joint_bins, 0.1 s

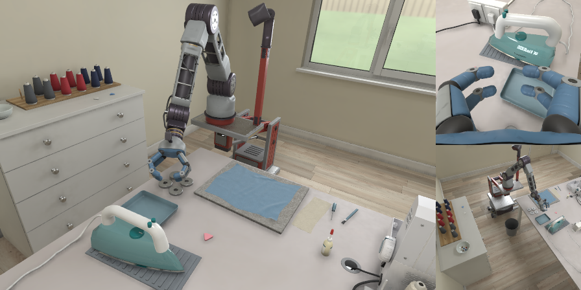R joints -14 36 115 -30 -27 109, 965 221 892, 70 40 -59, 49 -87 -2, 42, tips 18 -29 131, 18 29 130, -18 29 130, -18 -29 130. Torso joints 347. Base. Camera 1523 757 1437, -75 -47 -47, -55 83 5

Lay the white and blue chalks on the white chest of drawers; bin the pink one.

122 134 120 123 131 131 85 128 128 128 128 128 128 128 128 128 128 128 128 128 128 128 128
